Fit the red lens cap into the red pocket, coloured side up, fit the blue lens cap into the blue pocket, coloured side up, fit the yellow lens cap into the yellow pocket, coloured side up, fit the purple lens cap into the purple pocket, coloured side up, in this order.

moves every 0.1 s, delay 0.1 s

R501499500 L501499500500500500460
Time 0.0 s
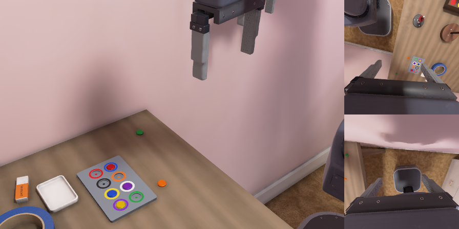C534 R555578471500600500569500572110e632505470 L524564381500600500431500428110e597499353

L497502501500502500460
L489507503500505500460
L479513506500508500500
L471519508500511501460
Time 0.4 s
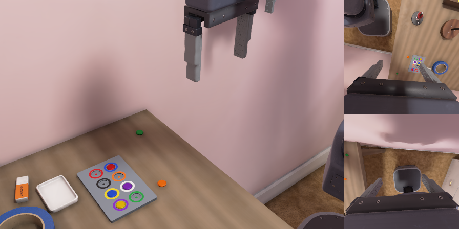C534 R555578471500600500569500572110e632505470 L519567382501600500426501433088e591499355

L465523510500514501460
L463524510500515501460
L462524510500515501468
L462524510500515501500
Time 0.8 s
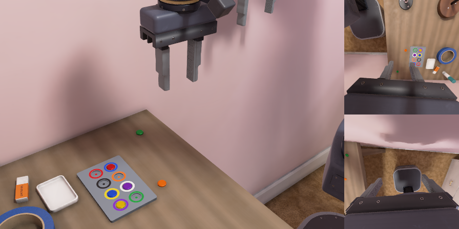C534 R555578471500600500569500572110e632505470 L502578387500600500413500451030e574501362

L462525510500515501500
L461526511500516500500
L464526510500515501500
L465529510500515501500
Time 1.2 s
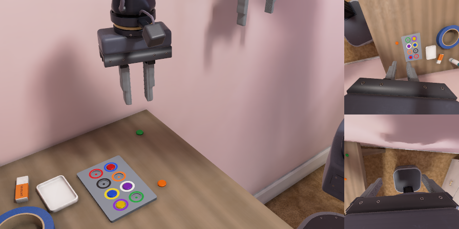C534 R555578471500600500569500572110e632505470 L485590392501600500404501473027e556508369

L470533508500515501500
L475539507501516501500
L482542505501515501500
L490545503500515501500
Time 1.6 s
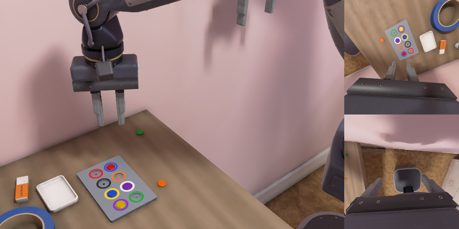C534 R555578471500600500569500572110e632505470 L473607395501600500400501496027e542518373

L497543501500514501500
L501537501500512501500
L501530500500510501500
L501522500500508500500
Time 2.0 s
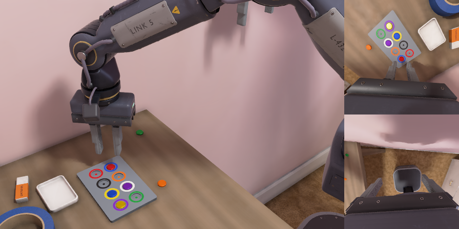C534 R555578471500600500569500572110e632505470 L472624395500600500401500515027e536524374

L501512499500504500500
hold
L502499500
hold
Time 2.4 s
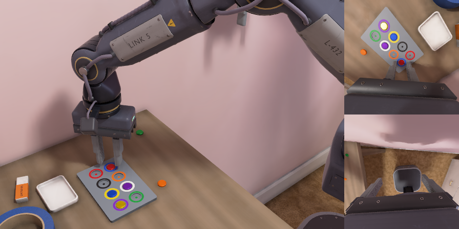C534 R555578471500600500569500572110e632505470 L472628395500600500402500518027e534526374

hold
hold
hold
L502498500
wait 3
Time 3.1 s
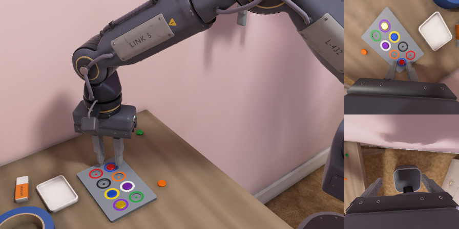C534 R555578471500600500569500572110e632505470 L472627395500600500402500518027e535526373

L501503500
L501506500
L501507500
L501505500
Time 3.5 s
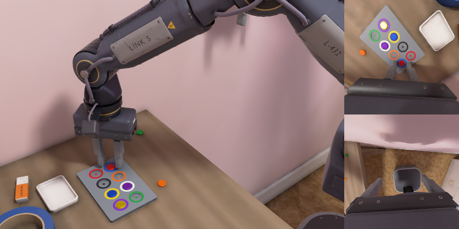C534 R555578471500600500569500572110e632505470 L472630395500600500402500518027e534527374

L501503500
L501502500
L501501500
hold
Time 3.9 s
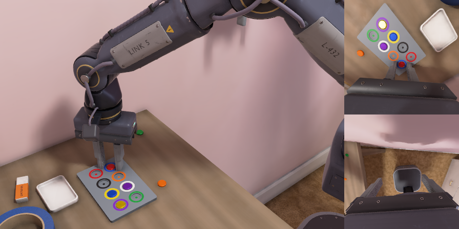C534 R555578471500600500569500572110e632505470 L472631395500600500402500518027e533527374

L501500500500500500483
hold
hold
hold
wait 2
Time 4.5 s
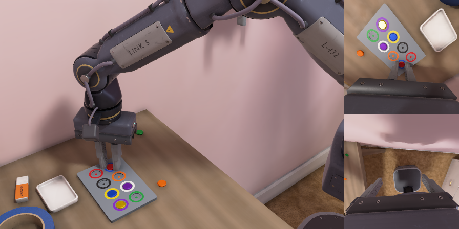C534 R555578471500600500569500572110e632505470 L472631395500600500402500518017e533527374

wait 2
L501497500500500500504
L501493499
L497489497
L493488494
L489491491
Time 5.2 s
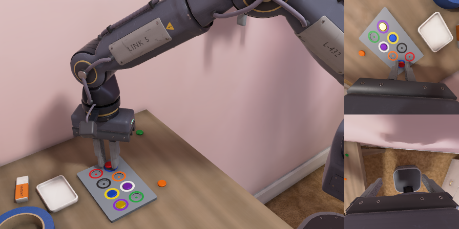C534 R555578471500600500569500572110e632505470 L470628393500600500402500518017e533527373

L487496489
L490502492
L494506495
L498505498
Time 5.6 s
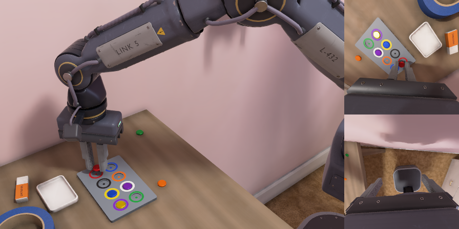C534 R555578471500600500569500572110e632505470 L465629390500600500402500518017e531530372

hold
hold
hold
L501500500
L501502500
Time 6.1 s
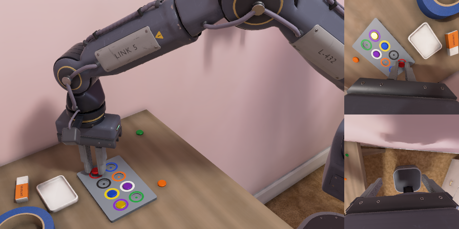C534 R555578471500600500569500572110e632505470 L465629390500600500402500518017e531531372

L501503500
L501502499
L501501499
L501501500
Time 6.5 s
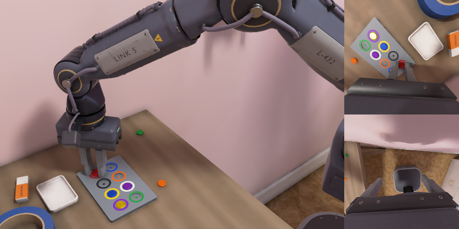C534 R555578471500600500569500572110e632505470 L465631390500600500402500518017e530531372

hold
L501500500
hold
hold
L501499500
L501498500500500500510
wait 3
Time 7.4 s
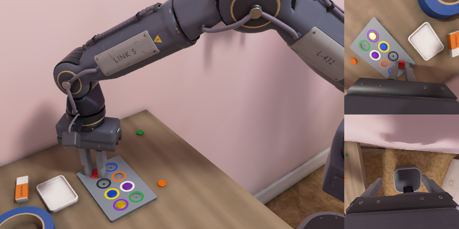C534 R555578471500600500569500572110e632505470 L465631390500600500402500518017e530532373

hold
hold
L501498500
L501496500
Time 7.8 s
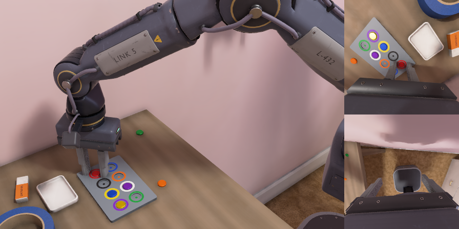C534 R555578471500600500569500572110e632505470 L465631390500600500402500518027e530532373

L502493499
L508489492
L514488483
L519492475
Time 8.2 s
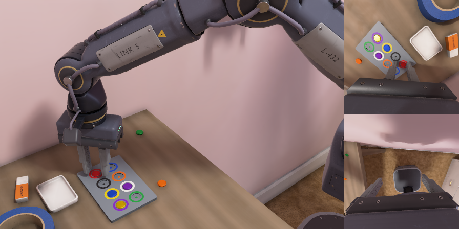C534 R555578471500600500569500572110e632505470 L468627386500600500402500518027e533528370

L522497472
L518503478
L511507487
L505506494
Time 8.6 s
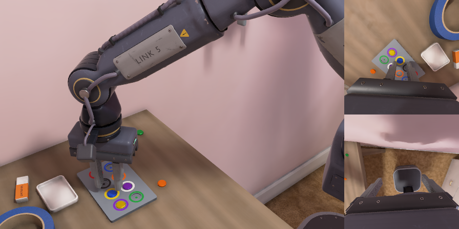C534 R555578471500600500569500572110e632505470 L475628377500600500402500518027e538524365

hold
hold
hold
L502501500
L502504500
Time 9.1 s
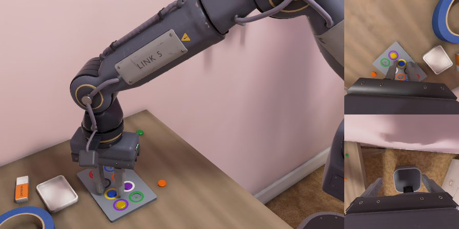C534 R555578471500600500569500572110e632505470 L475629376500600500402500518027e537524365

L501505500
L501503500
hold
hold
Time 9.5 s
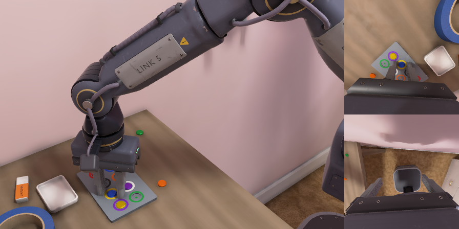C534 R555578471500600500569500572110e632505470 L475631376500600500402500518027e537525365

hold
L501500500500500501483
hold
hold
hold
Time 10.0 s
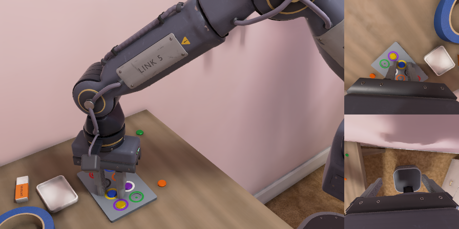C534 R555578471500600500569500572110e632505470 L475631376500600500402499518027e537525365

hold
hold
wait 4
L501496500
L501492502
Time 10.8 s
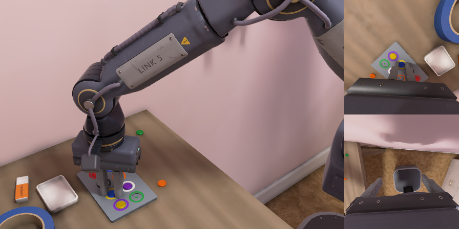C534 R555578471500600500569500572110e632505470 L475631376500600500402500518016e537524365

L499488512
L497487524
L495491534
L494497538
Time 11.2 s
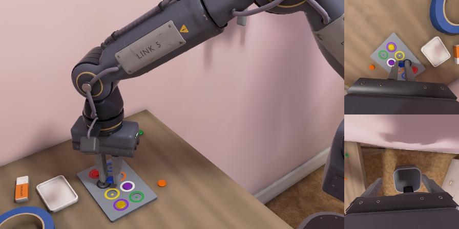C534 R555578471500600500569500572110e632505470 L474627385499600500402500518016e537524369

L495503531
L498508519
L500506507
hold
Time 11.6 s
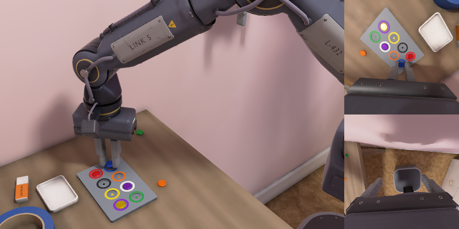C534 R555578471500600500569500572110e632505470 L472629395500600500402500518016e534526373

hold
hold
L501501500
L501502500
L501502500
